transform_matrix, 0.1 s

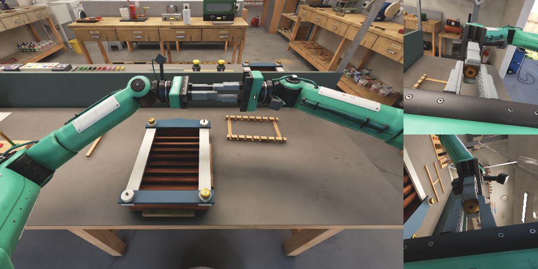R 580 -44 286, 0 100 -1, -1 1 100, 24. L 581 -32 287, -1 -100 1, -100 1 0, 24. Base. Head 0 44. Camera 138 0 541, 72 0 -70, 0 -100 0
right matrix: -1.000 -0.007 0.005 0.580 0.005 0.008 1.000 -0.044 -0.007 1.000 -0.008 0.286; gripper: 0.024
left matrix: -0.003 -1.000 -0.009 0.581 0.007 0.009 -1.000 -0.032 1.000 -0.003 0.007 0.287; gripper: 0.024
base: 0.000 0.000 0.000
head: 0.002 0.766

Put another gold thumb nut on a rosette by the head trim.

right matrix: -1.000 -0.007 0.005 0.580 0.005 0.008 1.000 -0.043 -0.007 1.000 -0.008 0.286; gripper: 0.000
left matrix: -0.003 -1.000 -0.010 0.582 0.005 0.010 -1.000 -0.033 1.000 -0.003 0.005 0.286; gripper: 0.044
